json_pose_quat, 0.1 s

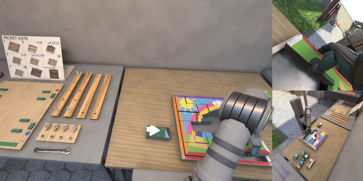R 293 -314 64, -1 0 -100, -100 1 1, 52, tips 13 7 105, 18 71 105, 3 72 105. Base. Camera 21 163 670, 70 5 -71, 7 -100 0
{"arm": {"position": [0.293, -0.314, 0.064], "rotation": [0.007, 0.705, -0.709, -0.004], "gripper": 0.052, "thumb": [0.013, 0.007, 0.105], "index": [0.018, 0.071, 0.105], "middle": [0.003, 0.072, 0.105]}, "base": [0.000, 0.000, 0.000]}

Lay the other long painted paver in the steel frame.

{"arm": {"position": [0.293, -0.314, 0.054], "rotation": [0.006, 0.705, -0.709, -0.003], "gripper": 0.037, "thumb": [0.016, 0.047, 0.093], "index": [0.017, 0.043, 0.099], "middle": [0.003, 0.056, 0.102]}}
